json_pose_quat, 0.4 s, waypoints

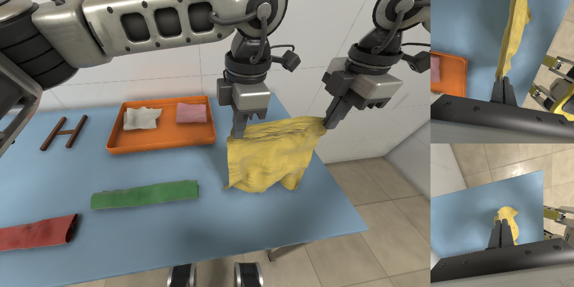R 402 -260 192, -4 -1 -100, -99 -15 4, 2. L 371 -48 193, -4 0 -100, -99 -15 4, 2. Base. Head 0 49. Camera 118 0 442, 66 0 -75, 0 -100 0
{"right": {"position": [0.402, -0.260, 0.192], "rotation": [0.015, 0.759, -0.651, -0.011], "gripper": 0.002}, "left": {"position": [0.371, -0.048, 0.193], "rotation": [0.011, 0.758, -0.652, -0.015], "gripper": 0.002}, "base": [0.000, 0.000, 0.000], "head": [0.000, 0.849]}

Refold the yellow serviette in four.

{"right": {"position": [0.538, -0.253, 0.101], "rotation": [0.004, 0.756, -0.654, -0.003], "gripper": 0.004}, "left": {"position": [0.508, -0.041, 0.103], "rotation": [-0.002, 0.759, -0.651, -0.007], "gripper": 0.003}, "head": [-0.001, 0.850]}
